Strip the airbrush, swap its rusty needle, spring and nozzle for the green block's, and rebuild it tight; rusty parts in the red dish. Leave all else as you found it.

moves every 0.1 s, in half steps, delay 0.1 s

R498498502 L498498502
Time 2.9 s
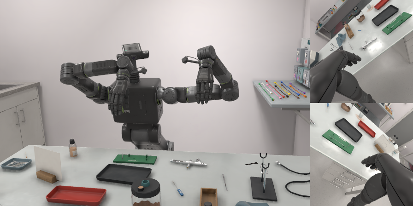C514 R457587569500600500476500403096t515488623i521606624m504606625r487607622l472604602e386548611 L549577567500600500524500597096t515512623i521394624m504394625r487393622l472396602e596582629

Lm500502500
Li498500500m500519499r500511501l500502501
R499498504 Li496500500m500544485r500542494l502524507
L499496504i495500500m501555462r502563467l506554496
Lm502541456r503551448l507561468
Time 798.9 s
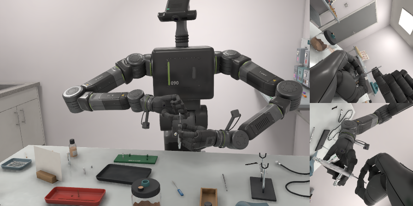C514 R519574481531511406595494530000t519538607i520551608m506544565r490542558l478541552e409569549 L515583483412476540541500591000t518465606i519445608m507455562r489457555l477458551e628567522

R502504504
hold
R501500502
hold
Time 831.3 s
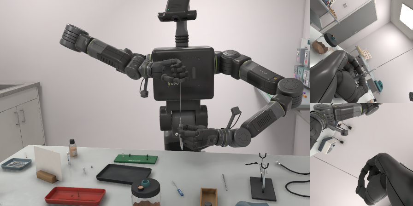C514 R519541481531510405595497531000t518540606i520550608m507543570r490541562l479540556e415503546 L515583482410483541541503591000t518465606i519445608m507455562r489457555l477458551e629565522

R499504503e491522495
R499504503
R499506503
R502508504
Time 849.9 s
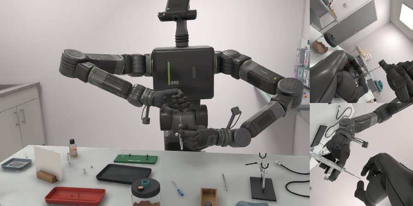C514 R520568479531509405595496531004t517533606i518561607m506543574r490540566l479539559e414528536 L515583482410483541541503591000t518465606i519445608m507455562r489457555l477458551e629565522

R501504502
hold
R499500503
hold
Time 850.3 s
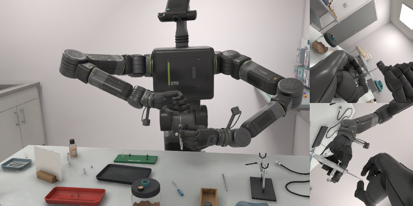C514 R520569479531509405595496531004t517533606i518561607m506543574r490540566l479539559e414528535 L515583482410483541541503591000t518465606i519445608m507455562r489457555l477458551e629565522

hold
R501498502
Rt500505500i500495500
R499498503
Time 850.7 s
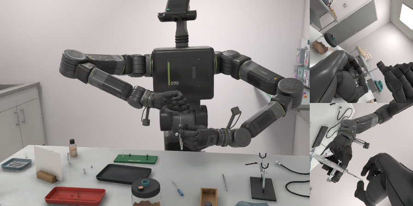C514 R520569479531509405595496531004t517533606i518561607m506543574r490540566l479539559e414528536 L515583482410483541541503591000t518465606i519445608m507455562r489457555l477458551e629565522

hold
Ri500495500
R500498504
Rt500501500i500495500
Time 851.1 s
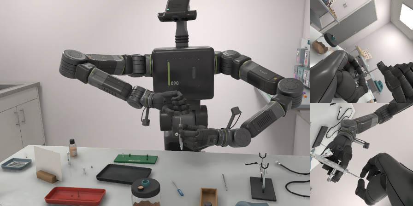C514 R519569479531509405595496531000t517538607i519555608m506543574r490540566l479539559e414529536 L515583482410483541541503591000t518465606i519445608m507455562r489457555l477458551e629565522

Rt500503500i500496500
Rt500504500
Rt501503498i501496498m500501500
R501500502t502509494i503490493m500500498r500501498l500500498
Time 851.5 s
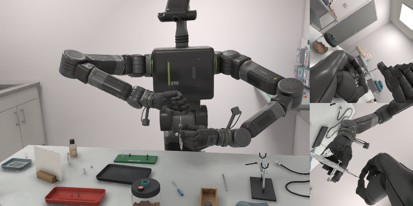C514 R519569480531509405595496531000t517540607i519553609m506543574r490540566l479539559e414529536 L515583482410483541541503591000t518465606i519445608m507455562r489457555l477458551e629565522

R501502502t503515489i504485488m500500497r500500497
R503502501t502515489i503485488m500500497r500500497l501500497
Rt502514491i503487491m500500497r500500497
R501500502t501511494i502490494m500500497r500500497l501501498
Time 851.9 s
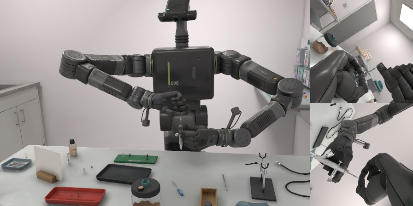C514 R519570480531509405595496531000t518541606i520550607m506543571r490540563l479539557e414529536 L515583482410483541541503591000t518464606i519445608m507455562r489457555l477458551e629565522

R499500503t501508496i501492496m500500497r500500497l500500498
Rt501505497i501495498r500501498l500501498
R498500501t500503498i500497499m500501499l500500499
R500500500m500501501r500501501l500500501
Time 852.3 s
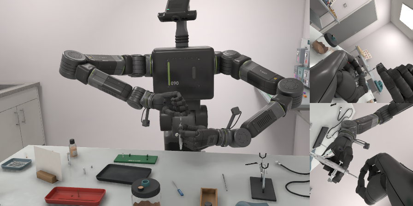C514 R519570480531509405595496531000t518540606i520550608m506543568r490540560l479540554e414529536 L515583482410483541541503591000t518464606i519445608m507455562r489457555l477458551e629565522

Ri500497498m500500502r500500502
R503500501l500500502
Rt501503498
Rm500500501
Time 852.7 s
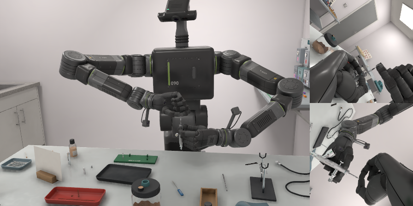C514 R519570480531509405595496531000t517540606i520550607m506543569r490541562l479540556e414529536 L515583482410483541541503591000t518464606i519445608m507455562r489457555l477458551e629565522

hold
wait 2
R500500504
hold
R500500504
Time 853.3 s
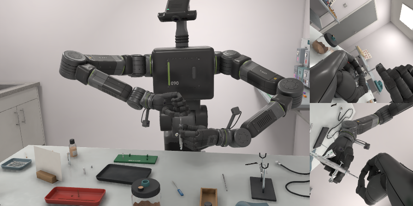C514 R519571480531509405595496531000t518540606i520550607m506543570r490541562l478540556e414530536 L515583482410483541541503591000t518464606i519445608m507455562r489457555l477458551e629565522

R500500504
R500502504
hold
hold
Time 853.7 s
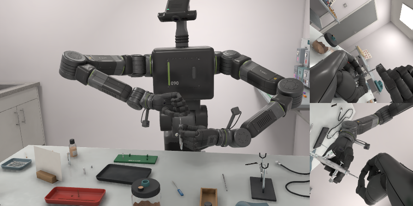C514 R519571480531509405595496531000t518540606i520550607m506543570r490541562l478540556e413530536 L515583482410483541541503591000t518464606i519445608m507455562r489457555l477458551e629565522

hold
R502498504t500502499i500499499
Rt501500500i500499500
Rt500499500i500501500
R501498502t500498500i500502500
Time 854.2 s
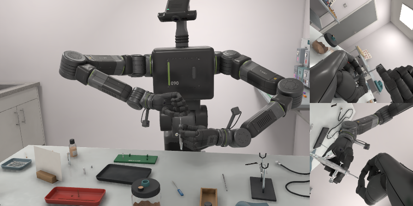C514 R519571480531509405595496531000t518540606i519551608m506543570r490541562l478540556e413530536 L515583482410483541541503591000t518464606i519445608m507455562r489457555l477458551e629565522

R501496506t500497500i500503500
R497494512t500496500i500503500
R494494520t500491501i499510500m500500502r500500502l500500501
R493496525t500493501l500500502
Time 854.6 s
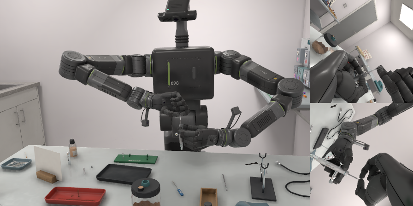C514 R518571482531509405595496531000t518536606i519554607m506543570r490541562l478540556e413530537 L515583482410483541541503591000t518465606i519445608m507455562r489457555l477458551e629565522

R494496522t500497500m500500502l500499502e488508512
R497496517i499503500m500500502r500500502l500500502e490512511
Rm500500502e492512508
R500500504r500500502l501500501
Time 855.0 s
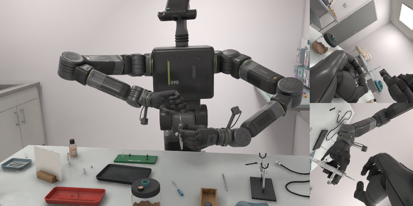C514 R517570485531509405595496531006t518532606i518563607m506543573r490541564l478539559e411531539 L515583482410483541541503591000t518465606i519445608m507455562r489457555l477458551e629564522

Rt500499500
hold
hold
Re493516505
Re488540512 Le500498500
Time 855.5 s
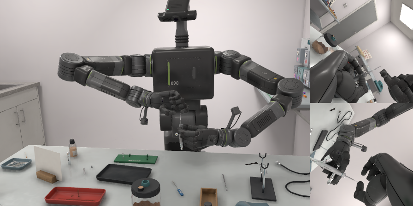C514 R517570485531509405595496531007t517531606i518563607m506543574r490541566l479539560e410532540 L515583482410483541541503591000t518465606i519445608m507455562r489457555l477458551e629565522

Re486554517
Re485558520
Re489560520
Re491556519
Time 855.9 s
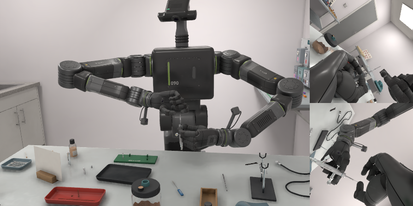C514 R517570485531510405595496530007t517531606i518563607m506543574r490541566l479539560e407541543 L515583482410483541541503591000t518465606i519445608m507455562r489457555l477458551e629565522

Re495552518
Re497548517
Re498546516
Re500544515
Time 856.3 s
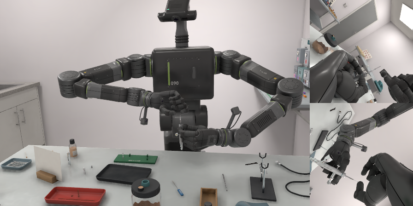C514 R517570485531510405595496531007t517531606i518563607m506543574r490541566l479539560e406552546 L515583482410483541541503591000t518465606i519445608m507455562r489457555l477458551e629565522

Re502542514
Re504540514
Re504540514
Re506540515
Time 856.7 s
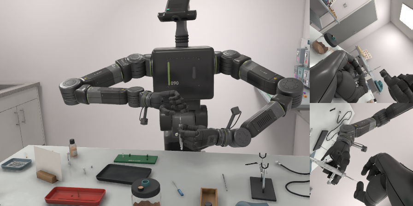C514 R517570485531510405595496531007t517531606i518563607m506543574r490541566l479539560e406561549 L515583482410483541541503591000t518465606i519445608m507455562r489457555l477458551e629565522

Re506540515
Re508538514
Re510540513
Re511540515
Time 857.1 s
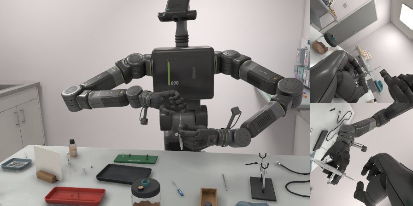C514 R517570485531510405595496531007t517531606i518563607m506543574r490541566l479539560e408569552 L515583482410483541541503591000t518465606i519445608m507455562r489457555l477458551e629565522

Re514542516
Re515542515
Re518544516
Re521548517
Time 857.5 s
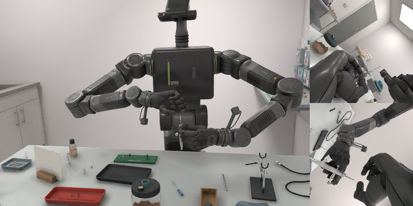C514 R517570485531510405595496531007t517531606i518563607m506543574r490541566l479539560e410577555 L515583482410483541541503591000t518465606i519445608m507455562r489457555l477458551e629565522

R492498508503500501500e510528517
R480498513510500502500e488494516
R456498524522502506500
R432498534536502508500
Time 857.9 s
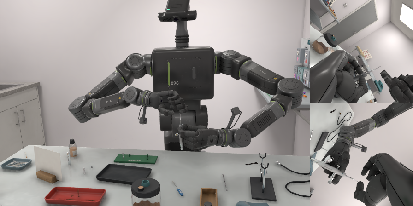C514 R515570487531513406595496531007t517531606i518563607m506543574r490541566l479539560e411582559 L515583482410483541541503591000t518465606i519445608m507455562r489457555l477458551e629565522

R414504542546502510500
R407510546553502511500
R407520546556504512500
R410526544556504512500
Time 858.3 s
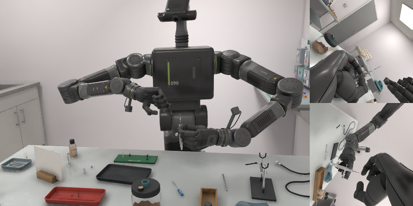C514 R499573494528542414596493528007t517531606i518563607m506543574r490541566l479539560e398559569 L515583482410483541541503591000t518465606i519445608m507455562r489457555l477458551e629565522

R417536539556502512500 L503498501500502500500
R423542534556502512500 L501496502500508500500
R429552532558502512500 L500496500500518500500
R433560527558502512500 L499498498500526500500
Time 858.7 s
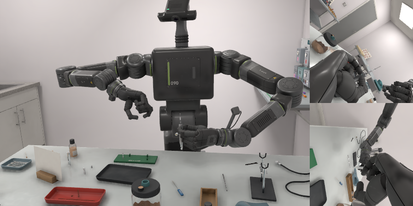C514 R480581504521575437597492522007t517531606i518563607m506543574r490541566l479539559e393547580 L515583482411483543543503590000t518465606i519445608m507455562r489457555l477458551e628564521

R441570524558502512500 L499498498500532500500
R448578521556502512500 L499498498499534498500
R459584516554502513500 L500498500499530498500
R469584509547502512500 L501498502502520499500
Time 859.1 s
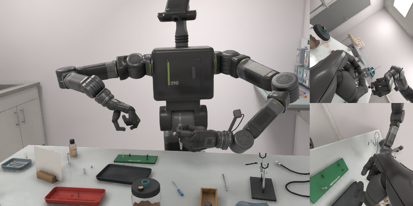C514 R467597510513595472598491518007t517531606i518563607m506543574r490541566l479539559e393549579 L515583483422483561561503579000t518465606i519445608m507455562r489457555l477458551e620558515

R482576508537502510500 L503498503502512499500
R490562507525502507500
R497542503513500505500
R501524502
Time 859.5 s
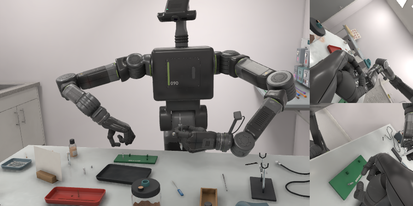C514 R462613513507600499599493514007t517531606i518563607m506543574r490541566l479539559e396557572 L516583483429483568569501572000t518465606i519445608m507455562r489457555l477458551e616556513

R503510501
hold
hold
hold
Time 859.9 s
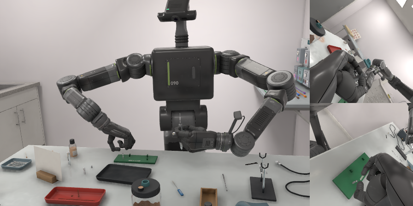C514 R462617513506600501599494514007t517531606i518563607m506543574r490541566l479539559e397559570 L515583483429483568569501572000t518465606i519445608m507455562r489457555l477458551e616556513

hold
hold
R503496501 L503498501
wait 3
R503502503
R502506504
R502510504
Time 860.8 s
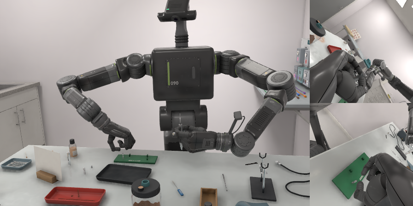C514 R462617512506600501599494514007t517531606i518563607m506543574r490541566l479539559e397559570 L516583483429483568569501572000t518465606i519445608m507455562r489457555l477458551e616556513

R502512504
R502516504
R502516504
R501510502
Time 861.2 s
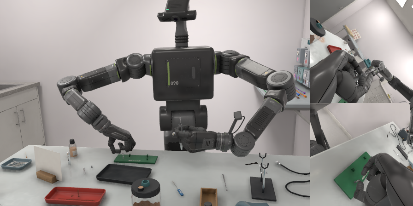C514 R462620513506600501599494514007t517531606i518563607m506543574r490541566l479539559e397560570 L516583483429483568569501572000t518465606i519445608m507455562r489457555l477458551e616556513

R503504501
R503500501
hold
hold
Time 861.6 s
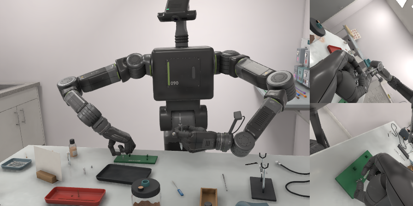C514 R462622513506600501599494514007t517531606i518563607m506543574r490541566l479539559e397560570 L516583483429483568569501572000t518465606i519445608m507455562r489457555l477458551e616556513

R502498504t500505500i500495500
hold
hold
Ri501495500
Rt500501500i501495500
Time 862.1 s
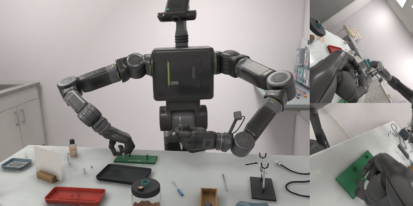C514 R462622513506600501599494514000t518536606i518559608m506543574r490541566l479539559e397560570 L516583483429483568569501572000t518464606i519445608m507455562r489457555l477458551e616556513

Rt500501500i501495500
Rt500502500i500495500
Rt500503500
Rt500500499i500499499
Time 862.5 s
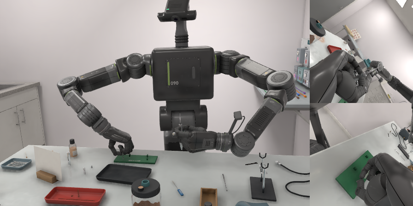C514 R462622513506600501599494514000t517537607i519553608m506543574r490541566l479539559e397560570 L516583483429483568569501572000t518464606i519445608m507455562r489457555l477458551e616556513

Rt500501498i500498498m500500498r500500498l500500498
Rm500500497r500500497
Rt501503499i501497499m500500497l500500497
Rm500500497r500500497
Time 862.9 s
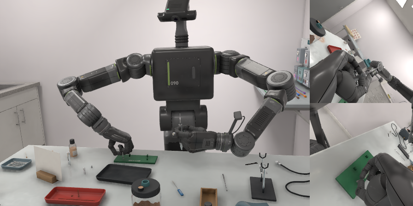C514 R462622513506600501599494514000t517537606i519553608m506543571r491541564l479539558e397560570 L516583483429483568569501572000t518465606i519445608m507455562r489457555l477458551e616556513

Rm500500497l500500498
Rr499501498l500501498
Rt500502499
hold
hold
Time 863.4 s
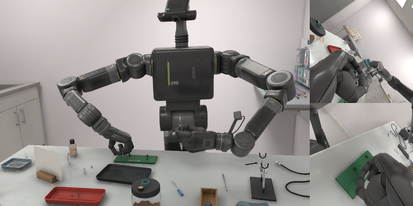C514 R462622513506600501599494514000t518537606i520553608m506543568r490541561l478540555e397560570 L516583483429483568569501572000t518465606i519445608m507455562r489457555l477458551e616556513

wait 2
R501494502
R501488502
R503478501
R503472501
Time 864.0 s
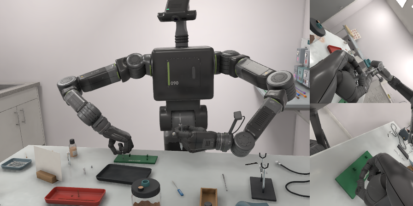C514 R462620513506600501599494514000t518537606i520553608m506543568r490541561l478540555e397560570 L516583483429483568569501572000t518465606i519445608m507455562r489457555l477458551e616556513

R501470502
R502472504
R503478503
R503484501i500497498
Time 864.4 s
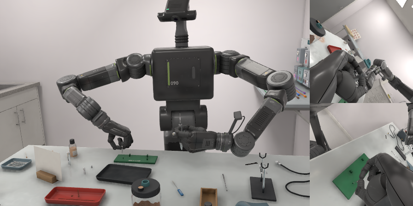C514 R462615513506600501599494514000t518537606i520553608m506543568r490541561l478540555e397558571 L516583483429483568569501572000t518464606i519445608m507455562r489457555l477458551e616556513

Rr500500499
Rm500501499
hold
hold
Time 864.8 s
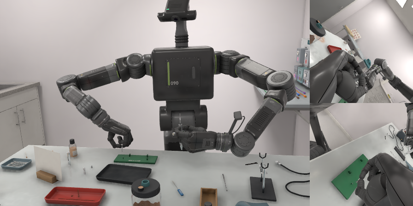C514 R462614513506600501599494514000t518537606i519553608m506544568r490541560l478540555e397558571 L516583483429483568569501572000t518465606i519445608m507455562r489457555l477458551e616556513

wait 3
Rt500501500m500500501r500500501
hold
Ri500498499m500499502l501500501
Rr500500501
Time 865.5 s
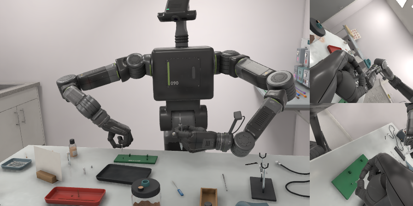C514 R462614513506600501599494514000t518537606i519552608m506544568r490541561l478540555e397558571 L516583483429483568569501572000t518465606i519445608m507455562r489457555l477458551e616556513

Rm500500502l500499501
R506488499500504500500r500500501l500499501
R514474496500508500500r500500501
R526452489497514499500m500500501
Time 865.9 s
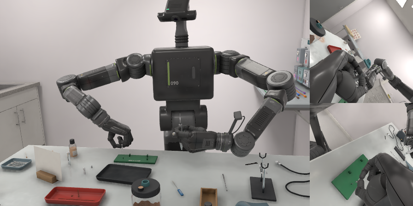C514 R462613513506600501599494513000t518537607i519552608m506544570r490541562l478540556e397558571 L516583483429483568569501572000t518464606i519445608m507455562r489457555l477458551e616556513

R541428480497522499500
R554410474498530501500
R561402469498534501500r500500501l500500501
R562404468497534499500
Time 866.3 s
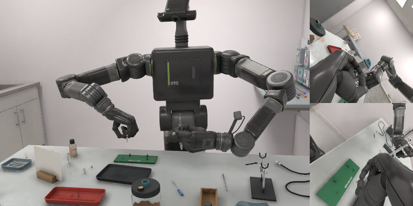C514 R469600509506600499600494499000t518537607i519552608m507543570r490541562l479539556e397556568 L516583483429483568569501572000t518464606i519445608m507455562r489457555l477458551e616556513

R562410468497536499500
R562420468498536501500
R562428468498536501500
R566434466497536499500
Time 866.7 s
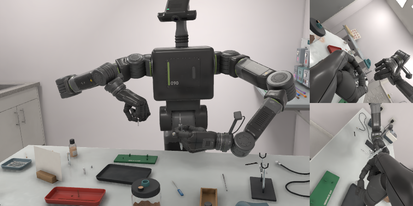C514 R482582501505600496596494474000t518537607i519552608m507543570r490541563l478539557e401555557 L516583483429483568569501572000t518464606i519445608m507455562r489457555l477458551e616556513

R565442469497536499500e534482434
R565450469497536499500
R562456468498536501500
R564464467498538501500
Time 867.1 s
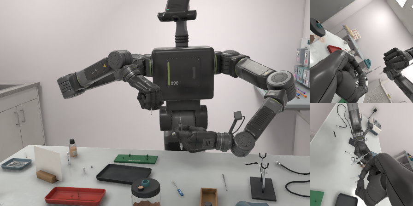C514 R495570494504600493587493450000t518537607i519552608m507543570r490541563l478539557e408552543 L516583483429483568569501572000t518465606i519445608m507455562r489457555l477458551e616556513

R564470467498538501500
R564476467498536501500
R562482468498536501500
R556490473498532501500
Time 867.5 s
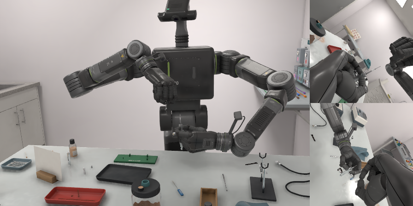C514 R508564486501600492571493430000t518537607i519552608m507543570r490541563l478539557e421548529 L516583483429483568569501572000t518465606i519445608m507455562r489457555l477458551e616556513

R546500480498526501500
R529504487498518501500
R515506494
R505504498499504498500
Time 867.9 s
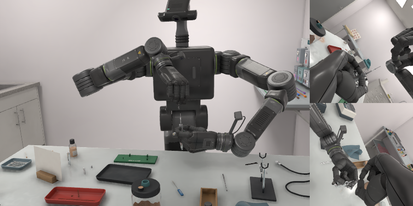C514 R517563481499600491556493417000t518537607i519552608m507543570r490541563l478539557e432546521 L516583483429483568569501572000t518465606i519445608m507455562r489457555l477458551e616556513

R501502502
hold
hold
hold
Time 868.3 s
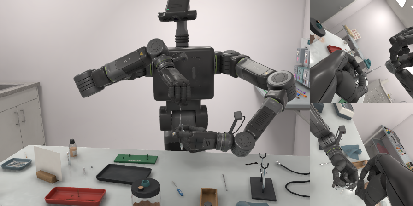C514 R518564481499600491554493416000t518537607i519552608m507543570r490541563l478539557e433546520 L516583483429483568569501572000t518465606i519445608m507455562r489457555l477458551e616556513

hold
hold
R497500503
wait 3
R501498502496500502500
